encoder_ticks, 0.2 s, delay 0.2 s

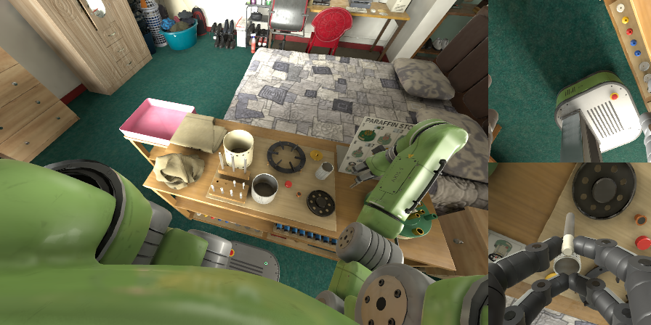R joints 22 -16 90 48 120 157 -26, 486 -327 238, 12 8 -99, -50 86 1, 5, tips 18 -11 146, 18 10 146, -18 4 146, -18 -7 146. L joints 90 -35 67 71 47 -130 108, 83 527 59, 0 0 -100, 87 -50 0, 126, tips 18 74 147, 18 -74 147, -18 -74 147, -18 74 147. Torso joints 749. Base. Camera 98 18 781, 51 14 -85, 26 -97 0
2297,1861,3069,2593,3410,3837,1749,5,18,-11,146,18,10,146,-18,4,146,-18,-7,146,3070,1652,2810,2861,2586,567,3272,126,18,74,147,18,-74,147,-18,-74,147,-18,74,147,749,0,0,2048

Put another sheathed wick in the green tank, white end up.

2461,2050,2943,2488,3476,3766,1646,0,18,-2,142,18,-5,139,-18,-11,138,-18,8,139,3069,1651,2810,2862,2586,567,3272,126,18,74,147,18,-74,147,-18,-74,147,-18,74,147,749,0,0,2048
